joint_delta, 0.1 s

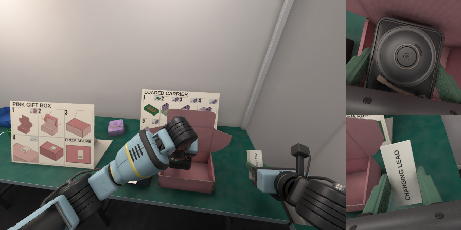R joints 71 55 -54 138 21 -80 -116, 514 -220 187, 82 8 -57, 9 -100 -1, 39. L joints 81 7 -53 92 26 -104 -125, 585 31 132, 44 1 -90, 2 -100 -1, 88. Torso joints 404. Base. Camera 203 12 569, 83 11 -55, 13 -99 0

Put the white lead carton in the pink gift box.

R500500500500500500500496 L494502498498499506500488 B500500500
